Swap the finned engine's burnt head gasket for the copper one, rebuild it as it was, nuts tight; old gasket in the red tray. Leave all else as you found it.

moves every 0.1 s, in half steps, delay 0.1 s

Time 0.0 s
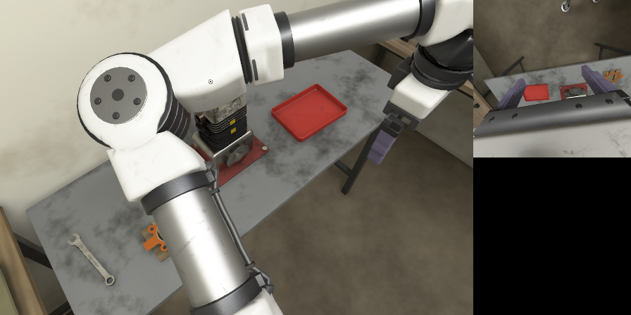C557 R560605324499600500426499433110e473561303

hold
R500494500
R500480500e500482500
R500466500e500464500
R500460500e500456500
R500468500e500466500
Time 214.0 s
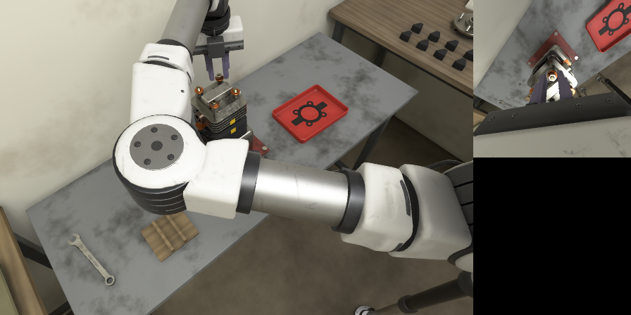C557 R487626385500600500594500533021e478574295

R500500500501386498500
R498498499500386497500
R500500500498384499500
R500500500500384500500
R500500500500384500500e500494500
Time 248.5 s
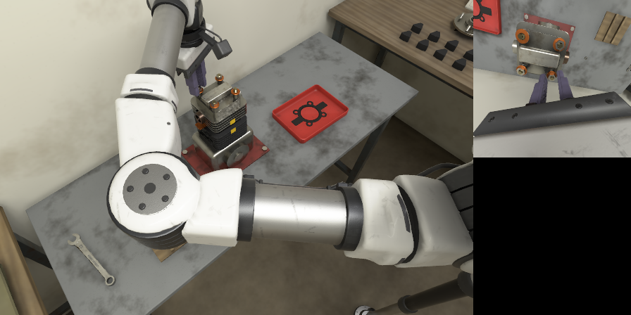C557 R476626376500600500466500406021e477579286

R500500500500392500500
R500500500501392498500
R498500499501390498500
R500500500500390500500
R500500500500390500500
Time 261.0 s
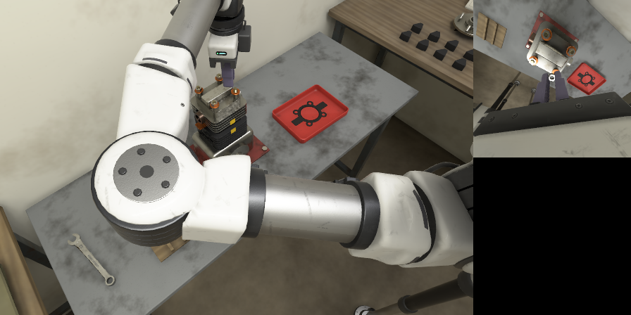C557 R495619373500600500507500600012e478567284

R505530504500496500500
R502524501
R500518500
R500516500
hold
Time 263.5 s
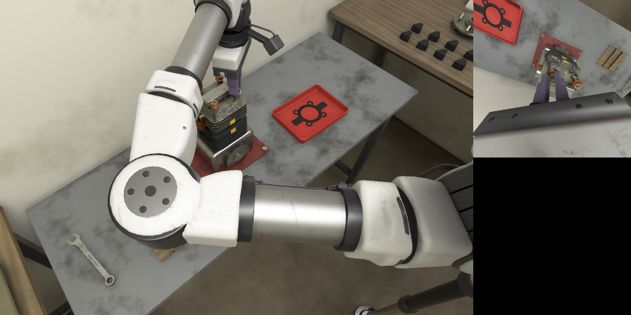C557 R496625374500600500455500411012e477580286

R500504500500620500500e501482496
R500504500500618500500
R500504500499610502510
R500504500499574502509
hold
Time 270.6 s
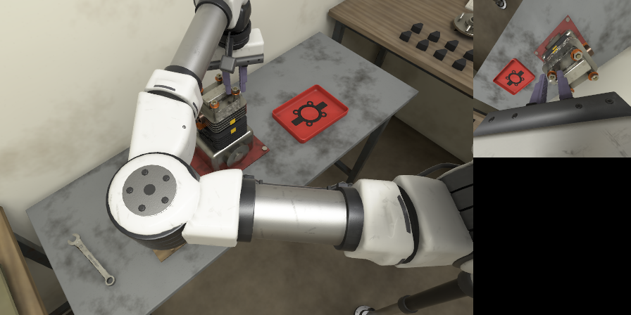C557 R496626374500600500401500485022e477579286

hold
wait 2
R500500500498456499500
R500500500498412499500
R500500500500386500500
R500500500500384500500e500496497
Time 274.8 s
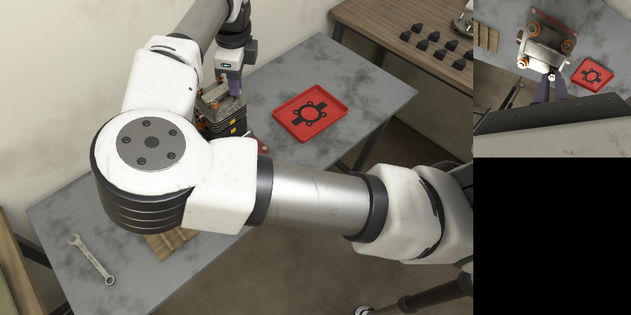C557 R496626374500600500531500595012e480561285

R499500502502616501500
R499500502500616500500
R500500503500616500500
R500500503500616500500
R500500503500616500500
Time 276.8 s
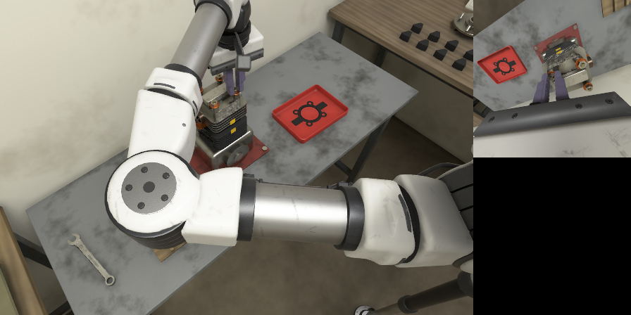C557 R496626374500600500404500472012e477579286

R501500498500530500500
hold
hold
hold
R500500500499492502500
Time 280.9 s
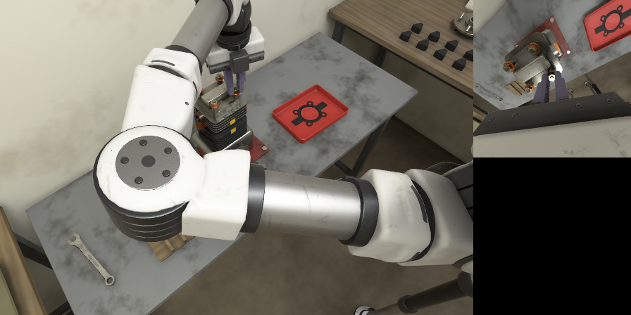C557 R496626374500600500597500526012e478567285

R502500501500612500500
R502500501500612500500
R502500501500614500500
R502500501500614500500
R502500501500612500500
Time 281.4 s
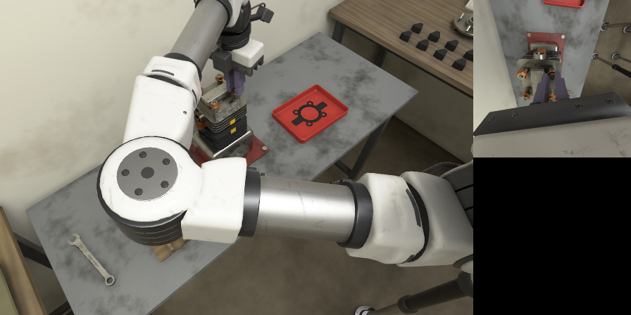C557 R496626374500600500569500428012e477572285

R502500501500612500500
R502500501500612500500
R500500500500612500500e497524503
R500500500500612500500
R500500500500614500500
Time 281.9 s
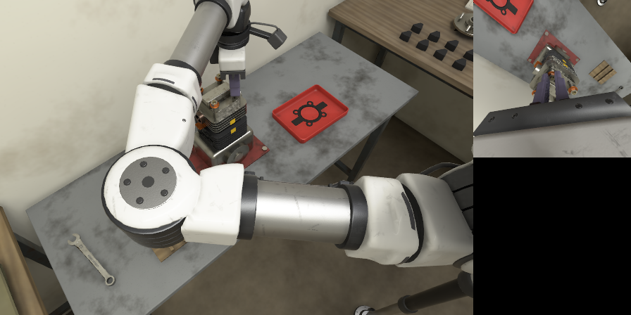C557 R496626374500600500490500400012e477575285

R502500501500612503500
R502500501500610503500
R500500500500608500500
R500500500500592500500
R500500500500568500500
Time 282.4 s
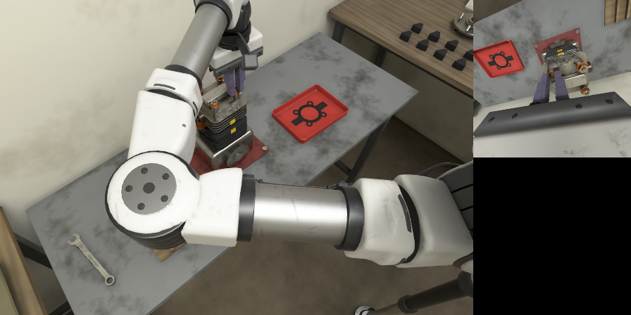C557 R496626374500600500413500451012e477578286

R500500500500538500500
hold
hold
hold
R500500500500500500510
hold
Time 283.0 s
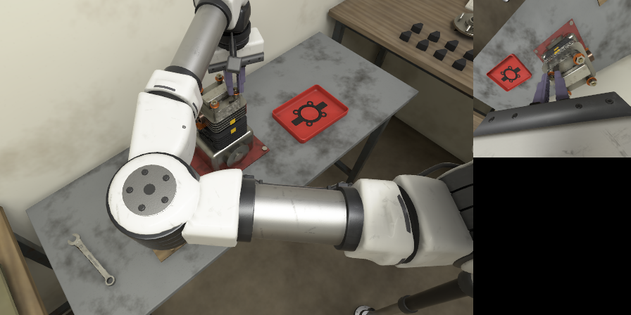C557 R496626374500600500404500472012e477579286

hold
hold
R500488500
R500464500
R484450487500488500510
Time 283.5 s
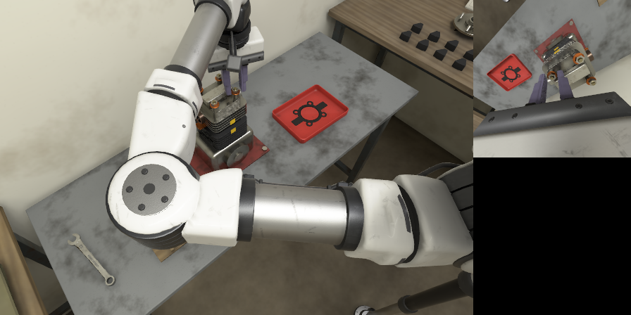C557 R496625374500600500404500472022e477579286

R458456463500466500500
R431472442500446500500e505460430
R417488431500434500500e509458415
R411496426500428500500
R409500424500428500500
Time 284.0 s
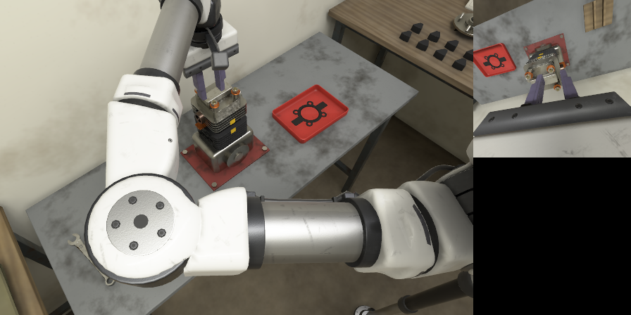C557 R482617362500600500422500437032e478570274

R409500424500428500500
R409500424500428500500
R409500424500428500500
R409500424500428500500
R409500424500428500500
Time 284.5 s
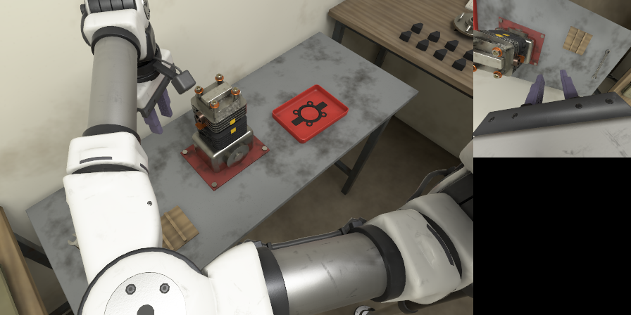C557 R459617343500600500475500403032e481569257

R409500424500428500500
R409500424500428500500
R409498424500428500500
R409498424500428500500
R412500424499428502500
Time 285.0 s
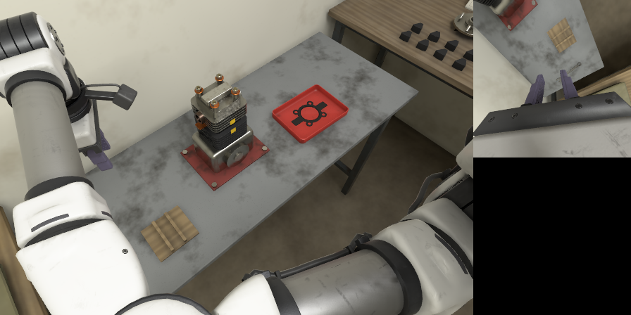C557 R437617324500600500537500407032e485568248

R412502424499426502500
R411502426500426500500
R414512428500422500500
R419532435500416500500
R435560447499412502500
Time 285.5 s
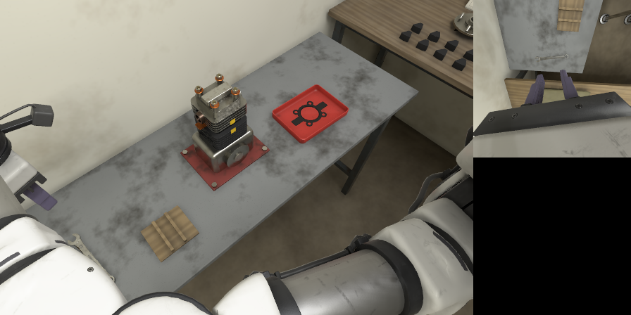C557 R413620304501600500590499457032e484569249

R455588464499412502500
R475608480502416501500
R489616491502422501500
R497616497500426500500
R500616503500428500500
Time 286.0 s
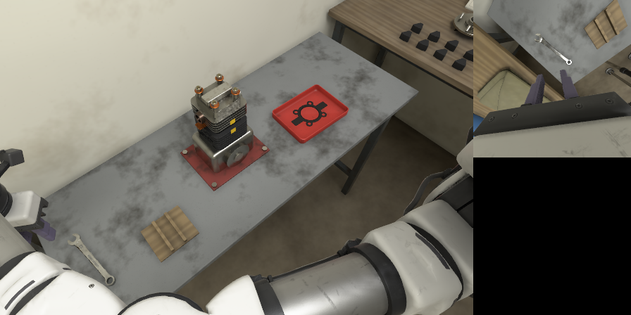C557 R406645298501600500596499527032e482581250

R499618502500428500500
R500616500500428503500
R500602500500440503500
R500580500500460500500
R500550500500478500500
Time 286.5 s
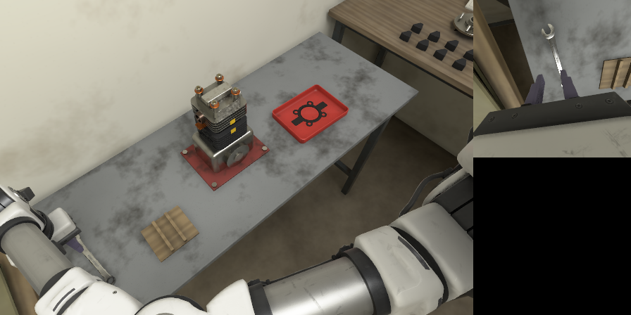C557 R406672298500600500568500573032e482594252

R500522500
hold
hold
R500500500
R502504501
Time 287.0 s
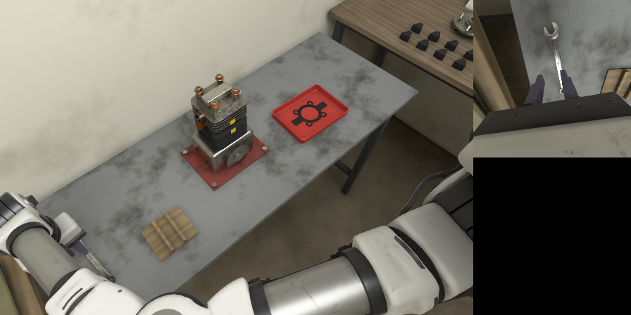C557 R406675298500600500566500575032e482596252

R510516510
R517532517
R516542515
R511544509
R505536504
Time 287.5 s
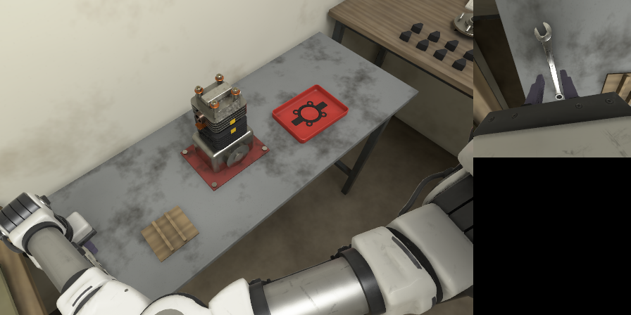C557 R409681301500600500566500575032e482598253

R502526501
R500520500
R500516500
R500510500
hold
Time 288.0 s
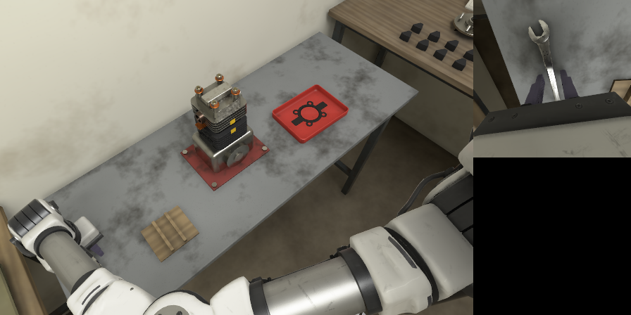C557 R410687301500600500566500575032e483602254

hold
R500502500500500500468
hold
hold
hold
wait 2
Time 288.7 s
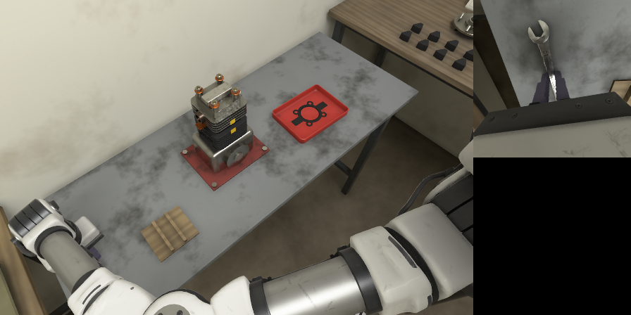C557 R410687301500600500566500575012e483602254

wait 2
R498480499
R498458499
R500428500500498500500
R502410501501494498500
R500392500500486500500e499452482
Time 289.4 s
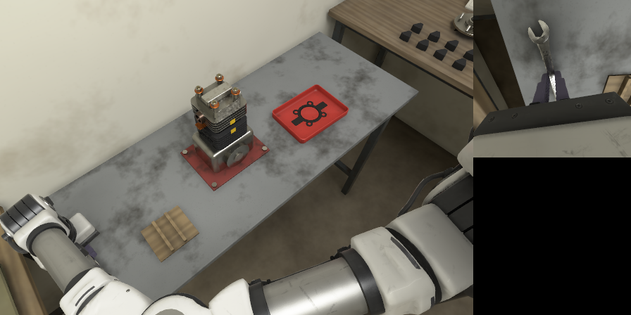C557 R410680301500600500565500576012e482598252

R500386503500480500500
R502382501500476500500
R500380500501474498500
R500382500501474498500
R502382501501474498500
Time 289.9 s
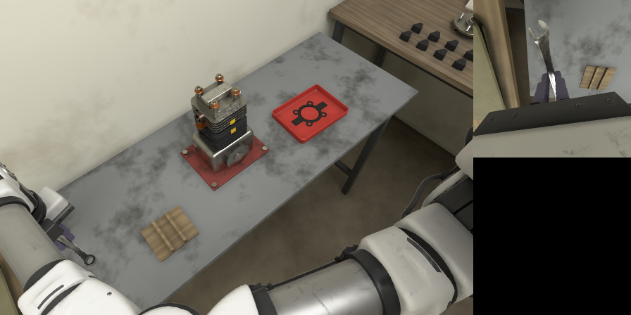C557 R409648301500600500549500587012e483581248

R505382504500474500500
R510386510500474500500
R526398529500470500500
R544414548501468498500
R561446567501468498500
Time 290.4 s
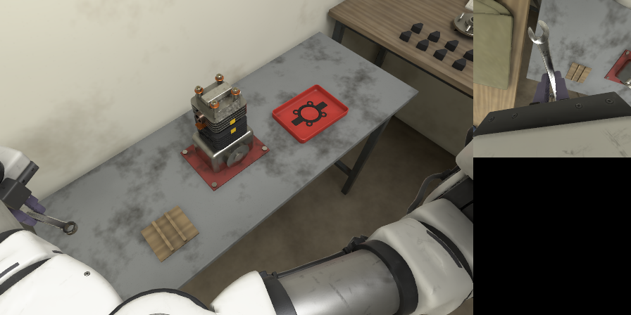C557 R413620305499600500526500596012e485567249

R574474580501470498500
R579496587498472499500
R581502588498474499500
R581504588501474498500
R581504588503474500500
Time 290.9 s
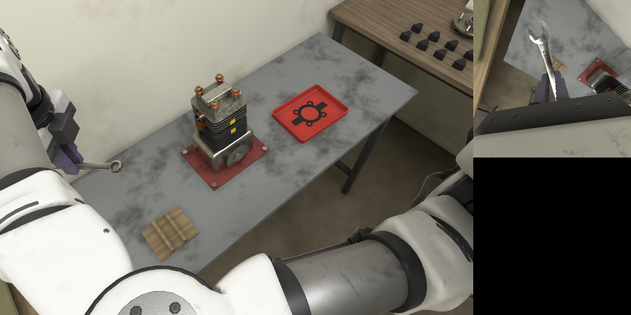C557 R432616325500600499502501600012e484562253

R579504587501476498500
R579504587501476498500e488494544
R581504588501474498500e488496547
R581504588500474500500
R581504588500474500500
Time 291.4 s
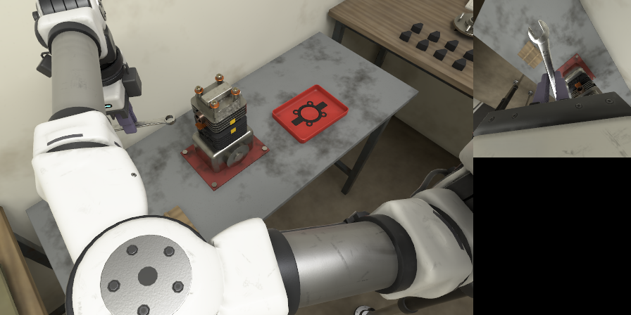C557 R452617347500600500479500598012e482560263

R581504588501474498500
R581504588501474498500
R579504587500476500500
R582504587500476500500
R582504587501474498500
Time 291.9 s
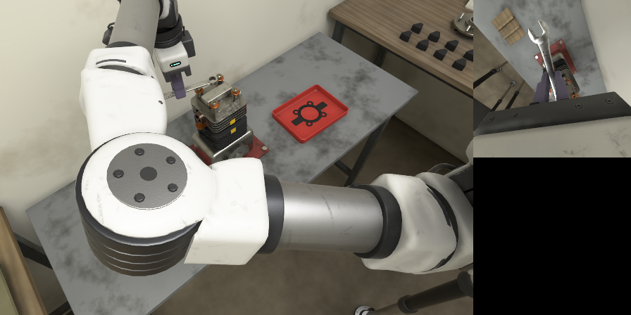C557 R470618367500600500460500592012e481557277

R579504587501474498500
R579502587500474500500
R581502588500476500500e514500588
R580504585501476498500
R574508577501476498500
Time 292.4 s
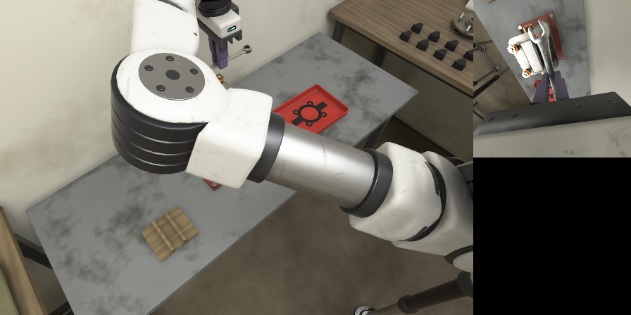C557 R492619391500600499439501579012e484555304

R562510566502480501500
R539520544502488501500
R518532519
R502532504
R500522500
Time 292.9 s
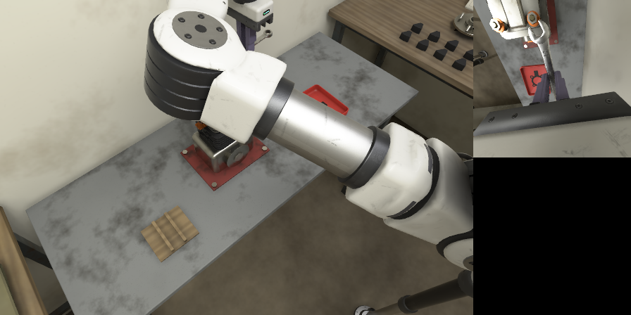C557 R503623403500600500430500572012e487557314

R500512500500500500500
hold
hold
hold
R498498496
R496498492500498500500
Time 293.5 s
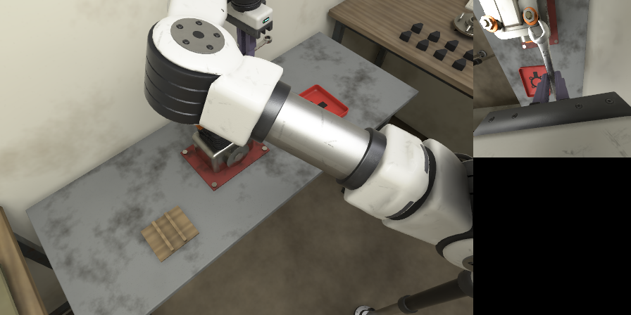C557 R503626403500600500430500572012e486558314

R492498494500494500500
R488498498500488500500
R482500503498480499500
R475500506497476500500
R473500511500470500500
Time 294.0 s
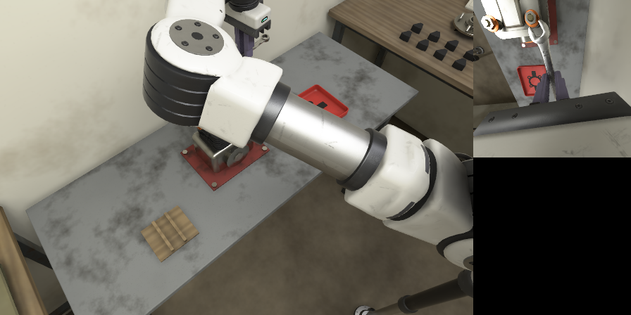C557 R501626403500600500425500567012e486558313

R472500513500466500500
R470500512499464502500
R471500507499466502500
R480500502500478503500
R491498498
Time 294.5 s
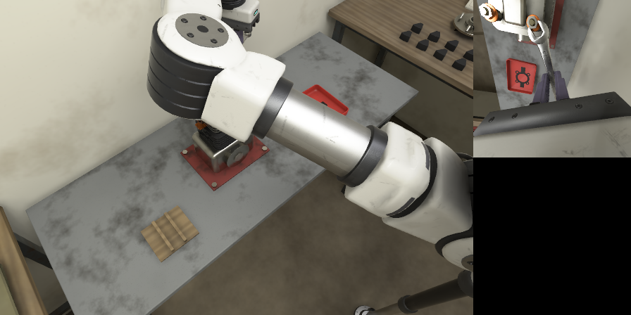C557 R494626406501600500408501539012e487558316

R498500496502500501500
R500500497500500500500
hold
hold
R501500496
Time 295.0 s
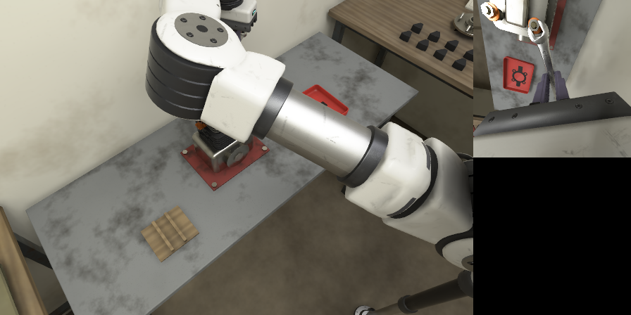C557 R494626405500600500407500538012e487557315

R500498490
R499498489
R501500493
R505500494500508500500
R511500493500516500500
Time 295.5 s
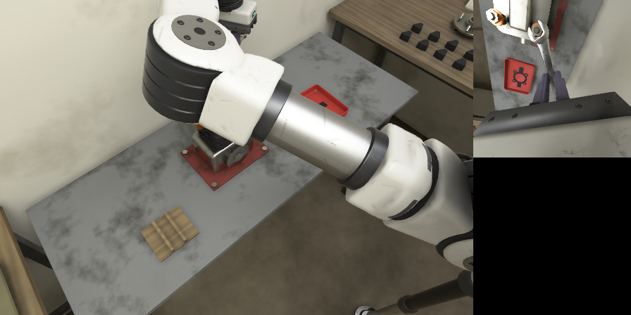C557 R494626403500600500407500538012e486557313

R519498489500530500500
R527500486500542500500
R529500480500550500500
R529500477500552500500
R526500475497552500500
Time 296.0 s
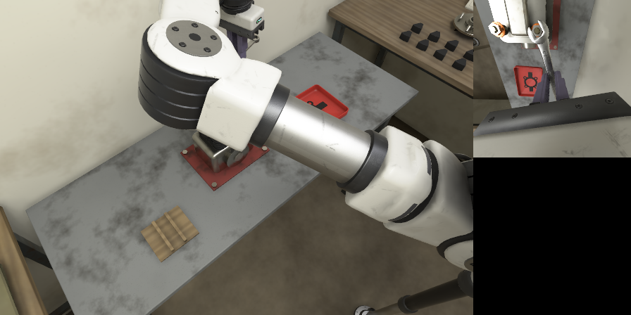C557 R498626401500600501421500562012e485557311

R525500472497552500500
R522500469497554500500e491510480
R521500468497554500500
R518500465498554499500
R515500463497554500500
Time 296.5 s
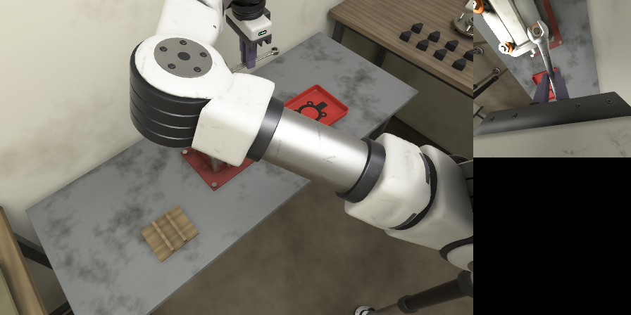C557 R504626394500600501455499589013e484558306

R511500460497554500500
R509500461497556500500
R504500460497556500500
R501500460497556500500
R497500459497556500500
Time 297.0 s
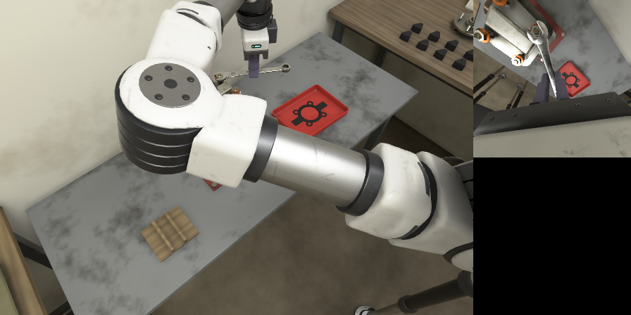C557 R506626385500600501502499600013e481560297

R494500459497552500500
R495500471497536500500
hold
R499500489496508502500
hold
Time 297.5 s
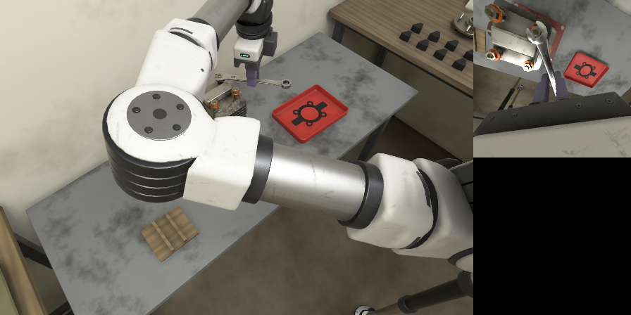C557 R506626380500600502529498596013e480561292

hold
R499500494497500500500
R500500497497494500500
R500500503497488500500
R501500508497484500500
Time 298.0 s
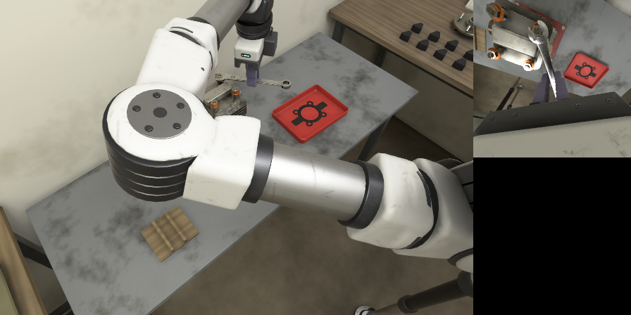C557 R506626380500600501525499597012e480561293

R502500510497484500500
R504500508500488500500
R509500505500494500500
R517500504
R523500503
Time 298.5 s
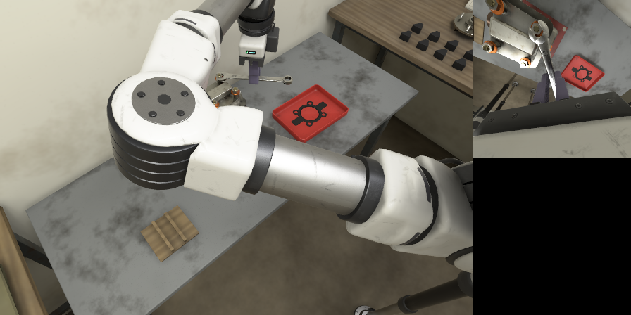C557 R507626382500600500517500599012e481560295

R522500505500496500500
R515500517501480498500
R505500535501460498500
R494500552501440498500e510500544
R488500560501428498500
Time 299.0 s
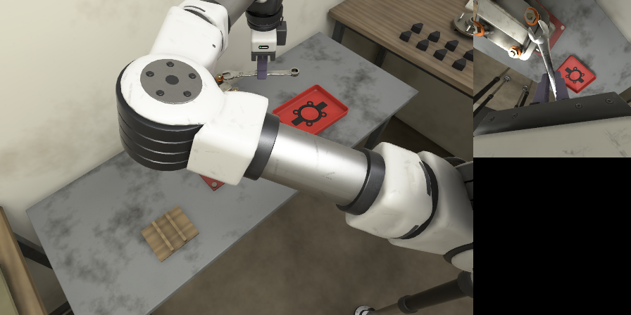C557 R510626389500600500492500600012e482559302

R483500553500430500500
R483498540500444500500
R488498524500468500500
hold
hold
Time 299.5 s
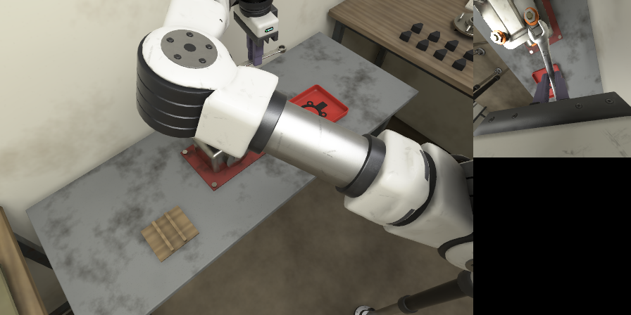C557 R507626397500600500454500589012e485558310

hold
R499498494500502500500
R498500490500504500500
R494500495500500500500
R489500501499492502500
R482500509499482502500
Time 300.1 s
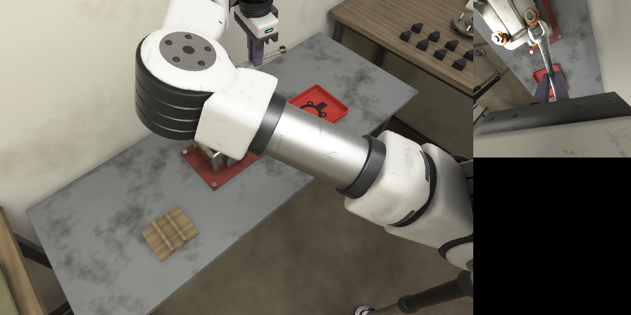C557 R507626397501600501455500589012e485558309

R477500512499476502500
R475500516499470502500
R471500517499466502500
R469502516499462502500
R469502513499464502500
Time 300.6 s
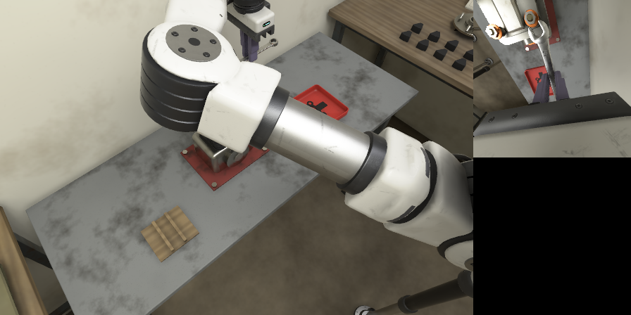C557 R504626401501600500437500578012e486558312

R477502502497476503500
R485502493
R492502488
hold
hold
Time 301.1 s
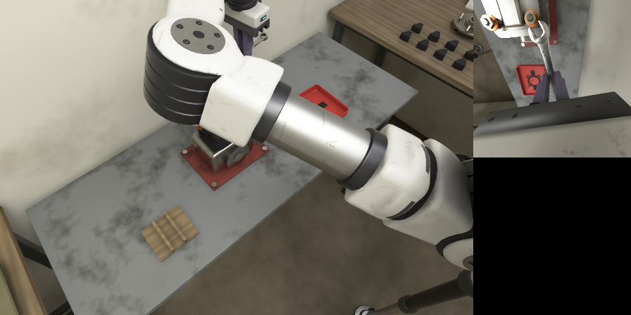C557 R501626403501600501426500567012e486558313

hold
R495502496
R502502501496500502500
R515500491499520502500
R528500479499542502500
R532500467500556500500
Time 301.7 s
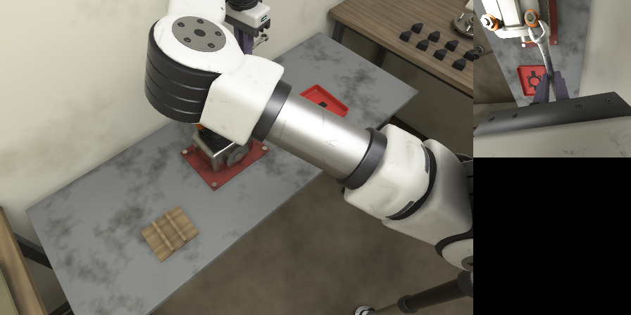C557 R503626402500600500431500573012e486558313

R528500466500554500500
R517500475500534500500
hold
hold
R500500500
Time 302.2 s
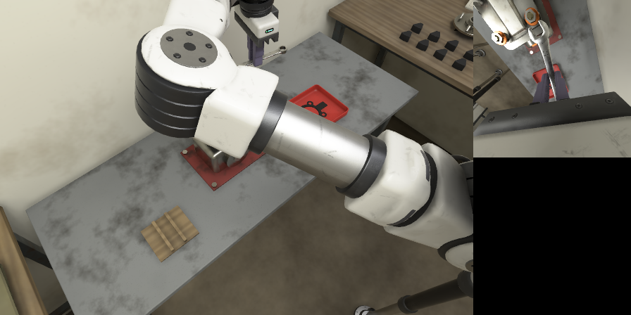C557 R508626397500600500456500590012e485558309

hold
R498500499
R498500499
R494500501500498500500
R490500502500494500500
R485500509500486500500
R483500515500478500500
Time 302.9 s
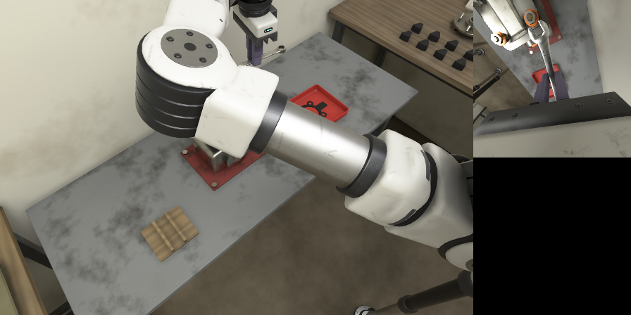C557 R507626397500600500454500589012e485558309

R479500516499472502500
R475500518499468502500
R472500519499464502500
R471500517500462503500e503504513
R476500511500470503500
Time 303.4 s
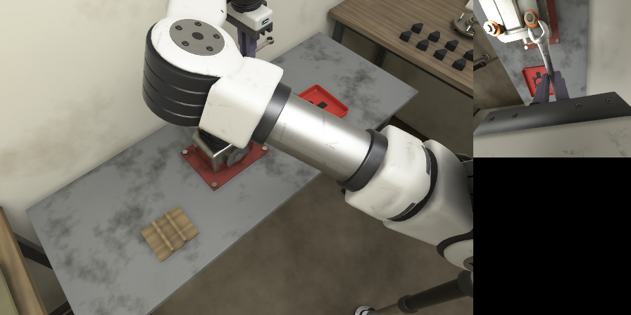C557 R502626403501600500429501571012e486558313

R484500500500484503500
R491500492
hold
hold
hold
R498502499
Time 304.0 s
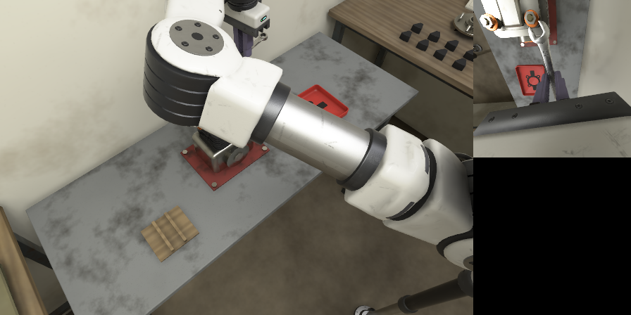C557 R501626403500600501425499566012e486558313

R504502501497502500500
R516500493497520500500
R528500479499542502500
R532498467499554502500
R529500464500552500500
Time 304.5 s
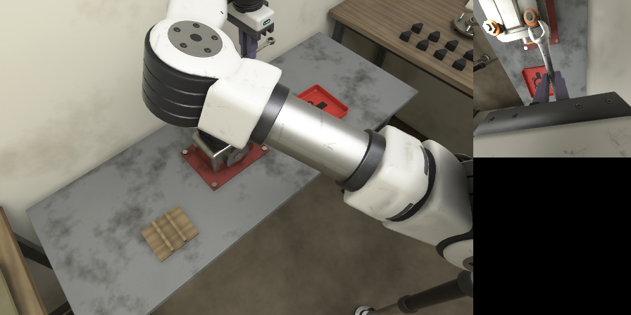C557 R505626400500600500443500582012e485558312

R517500475500534500500
hold
hold
hold
R497500495
